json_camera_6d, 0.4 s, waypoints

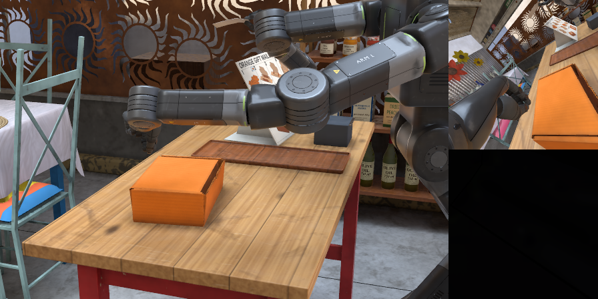R 77 -402 1930, -96 -23 13, 21 -97 -12, 0, tips 14 40 123, 23 51 125, 5 50 124, -10 43 56, -22 42 51. L -170 -6 1402, -8 75 66, 17 66 -73, 0, tips 15 -43 123, 24 -49 125, 5 -49 125, -10 -43 56, -22 -42 51. Base. Camera 574, 0 -96 -29
{"right": {"position": [0.077, -0.402, 1.930], "rotation": [-0.153, 0.093, -0.984, 0.215, -0.969, -0.125], "gripper": 0.000, "thumb": [0.014, 0.040, 0.123], "index": [0.023, 0.051, 0.125], "middle": [0.005, 0.050, 0.124], "ring": [-0.010, 0.043, 0.056], "little": [-0.022, 0.042, 0.051]}, "left": {"position": [-0.170, -0.006, 1.402], "rotation": [0.983, -0.055, 0.176, 0.168, 0.660, -0.732], "gripper": 0.000, "thumb": [0.015, -0.043, 0.123], "index": [0.024, -0.049, 0.125], "middle": [0.005, -0.049, 0.125], "ring": [-0.010, -0.043, 0.056], "little": [-0.022, -0.042, 0.051]}, "base": [0.000, 0.000, 0.000]}

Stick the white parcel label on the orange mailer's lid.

{"right": {"position": [0.077, -0.402, 1.929], "rotation": [-0.154, 0.100, -0.983, 0.209, -0.969, -0.131], "gripper": 0.000, "thumb": [0.015, 0.049, 0.120], "index": [0.022, 0.047, 0.123], "middle": [0.005, 0.045, 0.122], "ring": [-0.010, 0.043, 0.056], "little": [-0.021, 0.042, 0.051]}, "left": {"position": [-0.170, -0.006, 1.403], "rotation": [0.982, -0.058, 0.181, 0.174, 0.661, -0.730], "gripper": 0.000, "thumb": [0.016, -0.055, 0.119], "index": [0.022, -0.044, 0.122], "middle": [0.005, -0.043, 0.122], "ring": [-0.010, -0.043, 0.056], "little": [-0.022, -0.042, 0.051]}, "base": [0.000, 0.000, 0.000]}
